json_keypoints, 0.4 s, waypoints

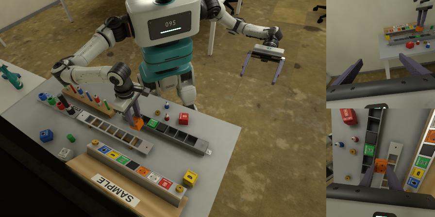R 432 -273 120, -2 0 -100, 72 -69 -1, 39. L 423 319 148, 64 -70 -32, -74 -67 -1, 128. Base. Camera 949 -246 771, -63 12 -77, 30 95 -9
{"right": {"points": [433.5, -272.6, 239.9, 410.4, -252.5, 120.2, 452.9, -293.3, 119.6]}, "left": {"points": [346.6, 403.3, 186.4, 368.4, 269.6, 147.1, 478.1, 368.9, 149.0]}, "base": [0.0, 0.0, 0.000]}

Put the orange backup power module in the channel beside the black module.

{"right": {"points": [489.4, -147.3, 224.1, 472.0, -129.3, 104.1, 505.8, -165.8, 104.1]}, "left": {"points": [346.5, 403.5, 186.2, 368.2, 269.8, 147.1, 478.0, 369.0, 148.9]}}
